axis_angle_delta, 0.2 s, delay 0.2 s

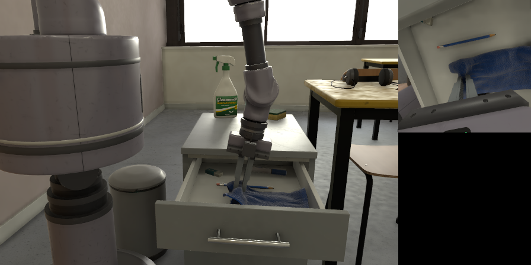R 405 -121 52, -14 10 -98, 81 -56 -17, 9. Camera -68 -812 430, 43 86 -26, 89 -45 -1

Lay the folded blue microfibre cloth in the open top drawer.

position: -0.3 0.2 -0.2; rotation: 0.99 -0.01 -0.15 0.1; gripper: 0.7
